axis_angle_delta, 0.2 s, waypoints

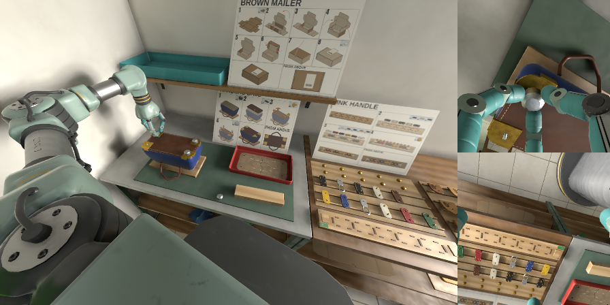R 330 -349 1118, 0 0 -100, 0 100 0, 142, tips 0 -82 147, 71 41 146, -71 41 146. L 411 620 958, 0 0 -100, 97 -26 0, 21, tips 0 17 146, 16 -10 146, -17 -9 146. Base. Camera 94 42 1407, 59 35 -72, 50 -86 0

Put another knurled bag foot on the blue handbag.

right position: 0.0 0.0 0.0; rotation: 0.96 -0.14 0.25 0.1; thumb: 0.0 0.0 0.0; index: 0.0 0.0 0.0; middle: 0.0 0.0 0.0
left position: 0.0 0.0 0.1; rotation: 0.00 0.00 1.00 23.0; gripper: 2.5; thumb: 0.0 0.3 0.0; index: 0.1 -0.1 0.0; middle: -0.1 -0.1 0.0
base: 0.0 0.0 0.0
